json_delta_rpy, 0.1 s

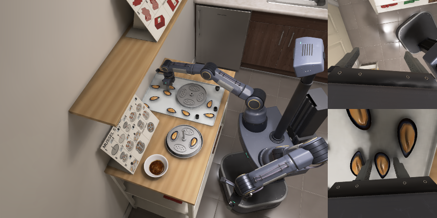R 552 -592 20, 0 0 -100, -54 -84 0, 51. L 377 343 181, 6 -6 -100, -70 -71 0, 110. Base. Camera 664 682 1503, -2 -59 -81, -98 16 -10

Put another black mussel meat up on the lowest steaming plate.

{"right": {"grip": 0.29}}
